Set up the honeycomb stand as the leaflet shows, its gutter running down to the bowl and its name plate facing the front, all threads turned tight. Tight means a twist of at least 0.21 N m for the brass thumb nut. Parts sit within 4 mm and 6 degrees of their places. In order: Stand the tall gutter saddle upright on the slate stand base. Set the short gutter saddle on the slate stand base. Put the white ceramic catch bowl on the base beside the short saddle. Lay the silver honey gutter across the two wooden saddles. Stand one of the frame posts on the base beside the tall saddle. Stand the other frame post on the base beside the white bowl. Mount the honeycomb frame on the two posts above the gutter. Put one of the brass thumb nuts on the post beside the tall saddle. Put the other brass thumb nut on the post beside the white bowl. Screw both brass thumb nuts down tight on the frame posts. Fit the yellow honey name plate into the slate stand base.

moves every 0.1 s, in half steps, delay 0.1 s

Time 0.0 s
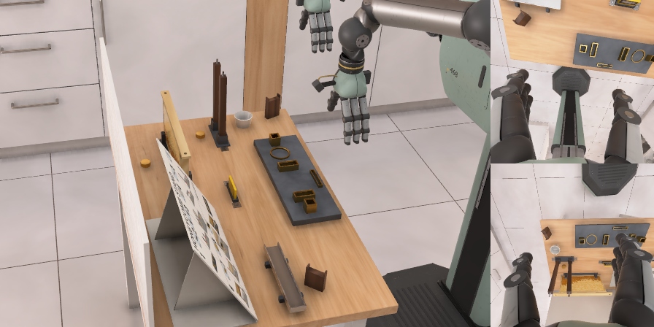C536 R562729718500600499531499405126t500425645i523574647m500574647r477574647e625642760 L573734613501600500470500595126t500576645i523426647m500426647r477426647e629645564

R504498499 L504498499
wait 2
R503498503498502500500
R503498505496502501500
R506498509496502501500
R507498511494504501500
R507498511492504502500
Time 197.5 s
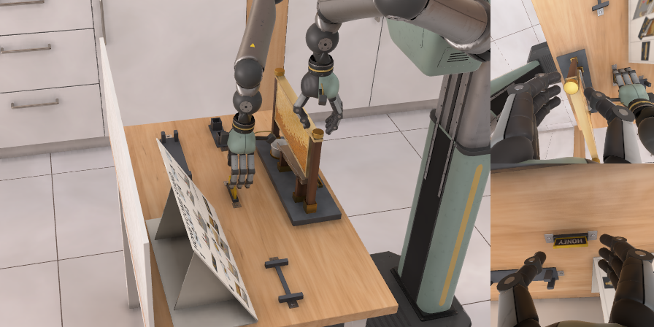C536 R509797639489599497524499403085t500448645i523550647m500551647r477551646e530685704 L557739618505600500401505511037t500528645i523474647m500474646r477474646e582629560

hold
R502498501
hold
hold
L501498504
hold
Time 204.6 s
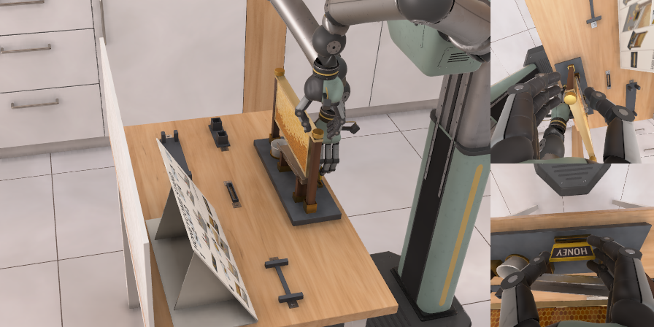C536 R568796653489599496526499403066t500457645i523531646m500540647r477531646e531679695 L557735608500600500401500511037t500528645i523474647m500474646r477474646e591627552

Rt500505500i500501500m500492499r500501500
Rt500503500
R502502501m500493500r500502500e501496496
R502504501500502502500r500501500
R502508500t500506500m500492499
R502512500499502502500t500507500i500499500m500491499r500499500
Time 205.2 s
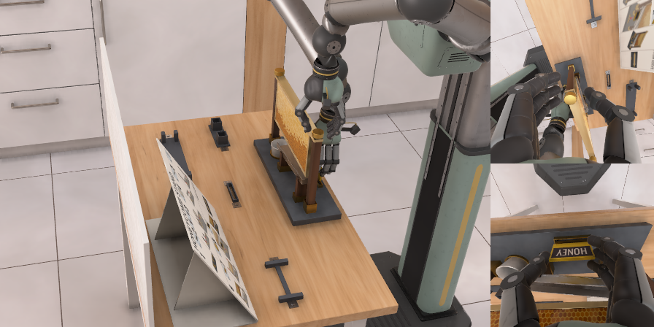C536 R568797653488599496526499403066t500457645i523532646m500540647r477532646e532678694 L557735608500600500401500511037t500528645i523474647m500474646r477474646e591627552

R502518500t500508500m500490499r500498500e500522506
R502520501m500491499e501532512
R503516503t500506499r500499500e500528515
R500512502m500492499e499520513
R500506502t500504499i500501500r500501500e500512508
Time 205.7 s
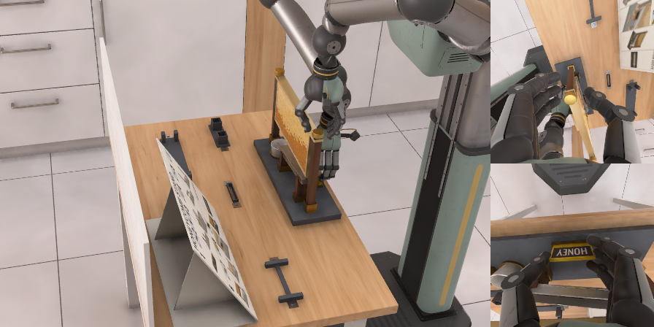C536 R568801653488599496525499403066t500457645i523531646m500541647r477530646e532685695 L557735608500600500401500511037t500528645i523474647m500474646r477474646e591627552

Rt500503500e500506506
Rm500493499r500502500
Ri500501500m500493500
Rt500505500m500493500r500501500
Rt500507500i500499500m500491500r500499500
Rt500508500i500498500m500490499r500498500
R501500504
Ri500499500m500491499
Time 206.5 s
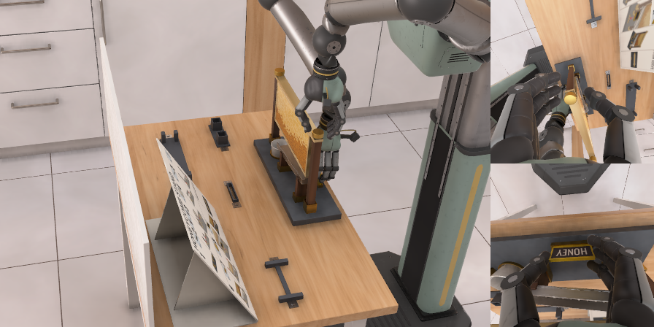C536 R568802653487599495525499403066t500457645i523531646m500540647r477531646e532686696 L557735608500600500401500511037t500528645i523474647m500474646r477474646e591627552

Rt500505500
Rt500504500i500501500m500492499r500501500
Rt500503500i500502500
Rt500502500i500501500m500496500
Rt500501500i500499500m500500501r500499500
Rt500499500i500499500m500501500r500499500
Ri500501500r500501500
Rt500498500m500501500r500502500
Ri500502500m500501500r500503500
Rt500495500i500506500m500505500r500506500
Rt500492500i500512500m500507500r500512500
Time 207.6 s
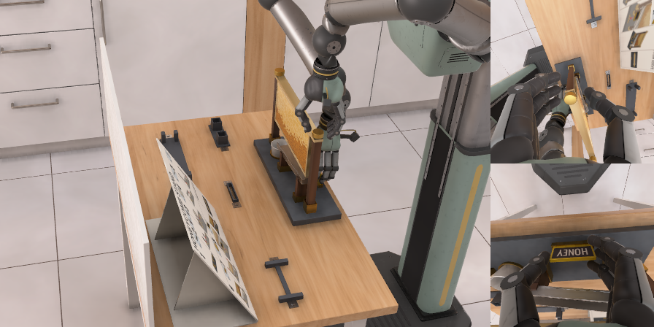C536 R568802653487599495525499403070t500456645i523532646m500543647r477532646e532686696 L557735608500600500401500511037t500528645i523474647m500474646r477474646e591627552

Ri500515500r500515500
Rt500496500
Rt500499500i500506500m500500499
Rt500501500m500499500
Rm500498500
Rm500499500
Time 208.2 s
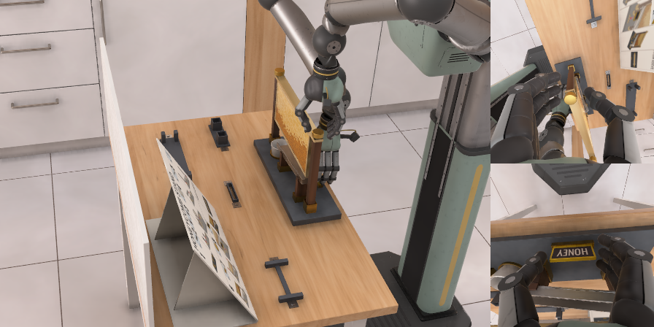C536 R568802653487599495525499403083t500449645i523547646m500549647r477547646e532686696 L557735608500600500401500511037t500528645i523474647m500474646r477474646e591627552

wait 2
R504486501 L502468501t500503500i500497500m500497500r500496500
R507470502t500499500i500502500m500502500r500502500 L500444502t500507500i500493500m500493500r500493500
R516456506t500495500i500506500m500505500r500506500 L503460503t500510500i500490500m500490500r500490500
R525448510t500492500i500509500m500508500r500509500 L503486503t500512500i500489500m500489500r500489500
R540450512t500491500i500509500m500508500r500508500 Lt500512500i500488500m500488500r500488500
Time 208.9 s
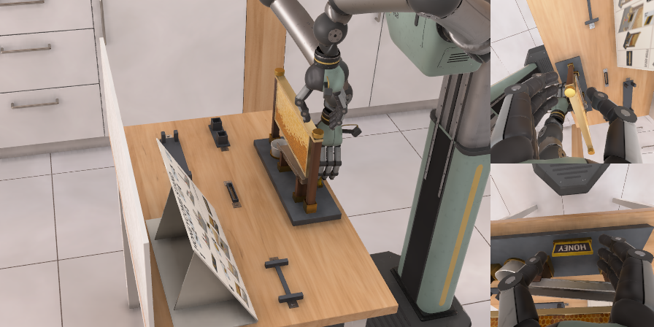C536 R570796653488599495525499403083t500449645i523550646m500550647r477550646e531683696 L557728608500600500401500511047t500533645i523468647m500468647r477468646e595624552

R551458514e509480469 Lt500513500i500488500m500488500r500488500
R549470512 Lt500513500i500488500m500488500r500488500
R535480510i500501500 Lt500513500i500488500m500488500r500488500
R520488507r500501500 Lt500512499i500488499m500488500r500488500
Lt500509499
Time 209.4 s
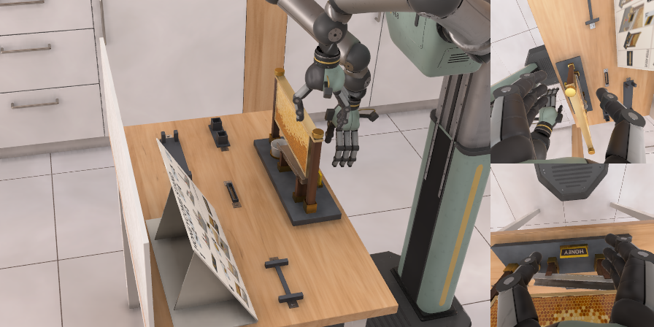C536 R581786657488599495525499403099t500441645i523558647m500557647r477557646e533679690 L557728608501600500401501511082t500550645i523450647m500450647r477451647e595624552

hold
Li500498500
Lt500502500
hold
hold
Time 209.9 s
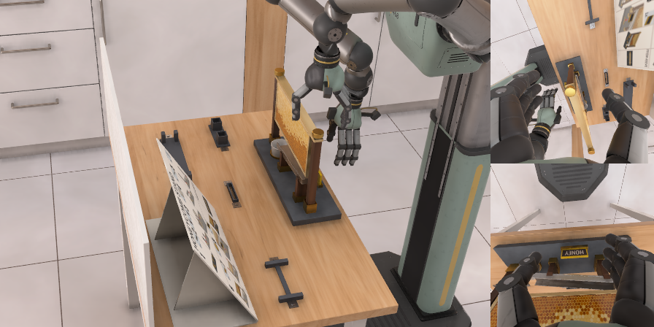C536 R581786657488599495525499403099t500440645i523558647m500557647r477558646e533678689 L557728608501600500401500511098t500558645i523442646m500443647r477443647e595624552

L503498503
hold
hold
hold
hold
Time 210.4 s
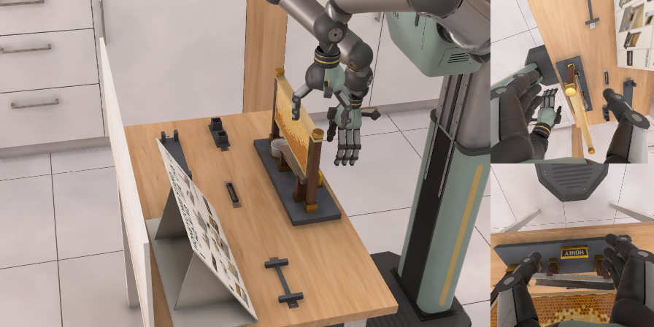C536 R581786657488599496525499403099t500440645i523558647m500557647r477558646e533678689 L557728608500600500401500511100t500560645i523442647m500442647r477443647e595624552

hold
hold
hold
hold
hold
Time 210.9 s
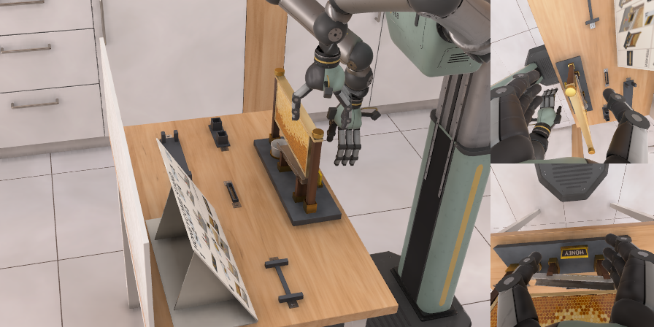C536 R581786657488599496525499403099t500440645i523558647m500557647r477558646e533678689 L557728608500600500401500511100t500560645i523442647m500442647r477443647e595624552

done
